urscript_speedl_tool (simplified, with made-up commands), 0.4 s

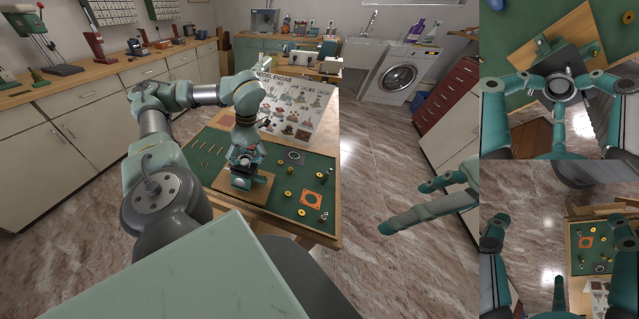R 308 246 101, 0 100 0, -52 0 85, 142, tips 0 -82 147, 71 41 147, -71 41 147. L 18 396 400, 0 100 -1, 92 -1 -40, 45, tips 0 31 132, 26 -14 133, -26 -14 133. Base. Head 59 45. Camera 538, 0 70 71, 100 0 0

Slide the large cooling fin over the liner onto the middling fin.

right: speedl(in_tool([0.000, 0.000, 0.000, 0.00, 0.00, 0.00]), a=5)
right: rq_move(0)
right: set_thumb([0.000, 0.000, 0.000])
right: set_index([0.000, 0.000, 0.000])
right: set_middle([0.000, 0.000, 0.000])
left: speedl(in_tool([0.000, 0.000, 0.015, 0.00, 0.00, 0.00]), a=5)
left: rq_move(176)
left: set_thumb([0.000, 0.021, 0.012])
left: set_index([0.023, -0.015, 0.011])
left: set_middle([-0.025, -0.012, 0.011])
set_base([0.000, 0.000, 0.000])
set_head([0.00, 0.00])
